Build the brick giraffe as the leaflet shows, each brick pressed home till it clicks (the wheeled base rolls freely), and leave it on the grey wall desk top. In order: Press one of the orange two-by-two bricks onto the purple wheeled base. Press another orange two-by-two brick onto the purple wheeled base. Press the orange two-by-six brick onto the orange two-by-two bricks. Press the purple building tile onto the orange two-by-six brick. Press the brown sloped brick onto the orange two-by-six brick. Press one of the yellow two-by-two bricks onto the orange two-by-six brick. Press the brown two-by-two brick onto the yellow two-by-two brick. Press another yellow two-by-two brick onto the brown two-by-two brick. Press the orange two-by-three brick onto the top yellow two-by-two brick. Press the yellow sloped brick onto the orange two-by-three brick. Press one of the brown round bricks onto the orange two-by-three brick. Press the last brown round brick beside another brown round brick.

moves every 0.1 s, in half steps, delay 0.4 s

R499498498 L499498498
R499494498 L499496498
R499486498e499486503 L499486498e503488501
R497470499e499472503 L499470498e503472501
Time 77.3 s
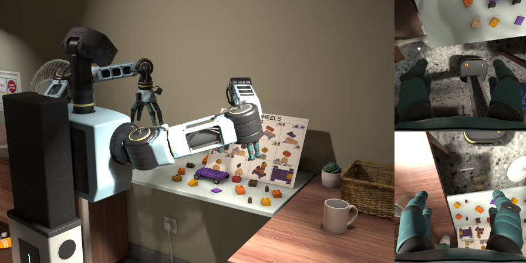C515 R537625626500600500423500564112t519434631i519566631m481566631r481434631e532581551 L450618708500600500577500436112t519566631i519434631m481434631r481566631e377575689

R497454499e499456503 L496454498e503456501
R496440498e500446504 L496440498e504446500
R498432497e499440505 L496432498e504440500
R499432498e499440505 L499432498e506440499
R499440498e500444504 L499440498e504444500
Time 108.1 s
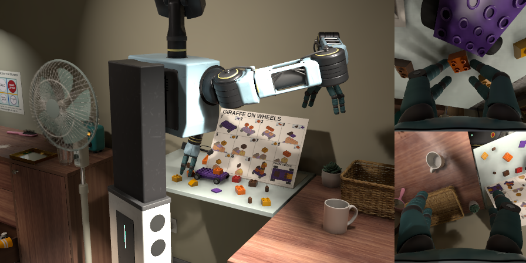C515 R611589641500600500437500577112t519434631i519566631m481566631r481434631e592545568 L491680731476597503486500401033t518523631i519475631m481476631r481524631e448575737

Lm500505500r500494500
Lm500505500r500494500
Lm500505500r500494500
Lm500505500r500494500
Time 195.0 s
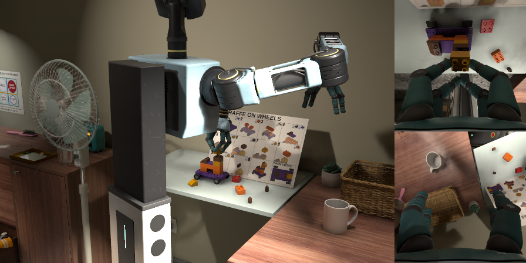C515 R611589641500600500437500577112t519434631i519566631m481566631r481434631e592546568 L522649713486597481583502445025t519520630i519479631m481496630r481505630e459570738

L498512499
L498510499500500500500
L498510499
L498512499
L499514498
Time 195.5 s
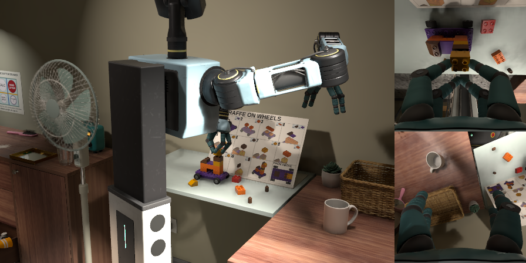C515 R611589641500600500437500577112t519434631i519566631m481566631r481434631e592546568 L522651713485597481584502446025t519520630i519479631m481496630r481505630e460570738

L498520499
L498524499
hold
Lt500475489i500538478
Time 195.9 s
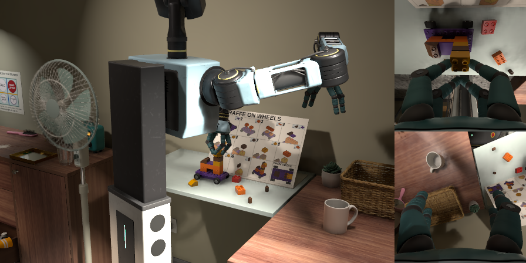C515 R611589641500600500437500577112t519434631i519566631m481566631r481434631e592546568 L522652713485597481584502446025t519520630i519479631m481496630r481505630e460571737

L496508501
L496500501
hold
L496500501
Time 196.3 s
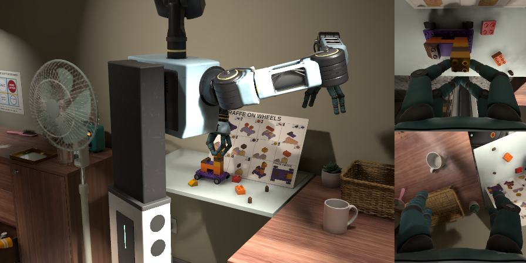C515 R611589641500600500437500577112t519434631i519566631m481566631r481434631e592546568 L522653712486597482584502446024t519520630i519480630m481496630r481505630e460571737

hold
hold
hold
hold
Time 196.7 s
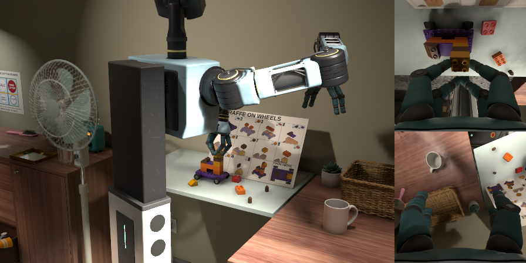C515 R611589641500600500437500577112t519434631i519566631m481566631r481434631e592546568 L522653713485597481584502446025t519520629i519479630m481496630r481505630e460571737

Lt500482493i500529486m500525483r500475483
Lt500495498i500509497m500508496r500492496
Lt500501500i500499500m500499500r500501500
Lt500503500i500497500m500497500r500503500
Lt500505500i500495500m500494500r500506500
